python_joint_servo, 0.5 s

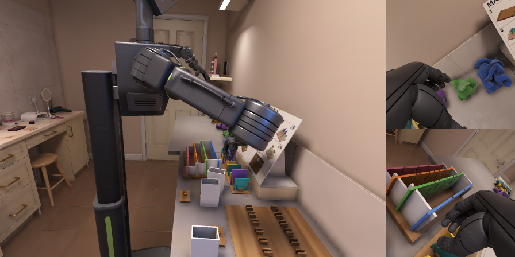R joints 64 44 -94 104 100 -42 -52, 405 -52 126, -2 9 -100, -13 99 9, 13, tips 13 26 104, 20 52 105, 6 52 105, -8 34 55, -18 33 50. L joints 41 118 -35 126 99 -50 22, 388 417 417, 0 0 -100, -100 0 0, 81, tips 13 10 103, 18 -89 104, 3 -89 105, -11 -90 102, -24 -88 86. Torso joints 933. Base. Camera 56 -761 497, 23 93 -30, 97 -23 4
right.servo_j([1.115, 0.760, -1.633, 1.808, 1.741, -0.737, -0.911])
right.gripper.move(0.013)
right.move_thumb(0.013, 0.026, 0.104)
right.move_index(0.020, 0.052, 0.105)
right.move_middle(0.006, 0.052, 0.105)
right.move_ring(-0.008, 0.034, 0.055)
right.move_little(-0.018, 0.033, 0.050)
left.servo_j([0.714, 2.066, -0.610, 2.193, 1.735, -0.876, 0.390])
left.gripper.move(0.081)
left.move_thumb(0.013, 0.010, 0.103)
left.move_index(0.018, -0.089, 0.104)
left.move_middle(0.003, -0.089, 0.105)
left.move_ring(-0.011, -0.090, 0.102)
left.move_little(-0.024, -0.088, 0.086)
torso.move(0.933)
base.move(0.000, 0.000, 0.000)

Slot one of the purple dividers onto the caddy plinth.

right.servo_j([1.067, 0.852, -1.635, 1.760, 1.621, -0.570, -0.711])
right.gripper.move(0.014)
right.move_thumb(0.012, 0.026, 0.104)
left.servo_j([0.713, 2.066, -0.610, 2.192, 1.734, -0.877, 0.390])
